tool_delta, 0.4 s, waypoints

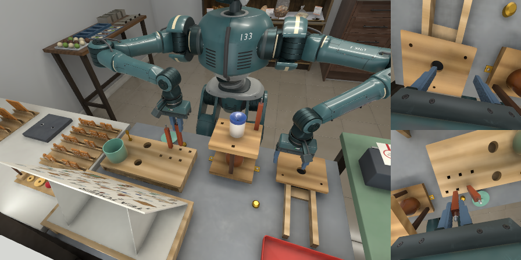R -107 521 561, 0 100 0, -94 0 34, 15. L 304 625 449, 0 100 0, -94 0 34, 87. Base. Camera 1418, -5 69 72, 100 7 0

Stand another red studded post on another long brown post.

R520389394500500500492 L500500500500500500500 B500500500
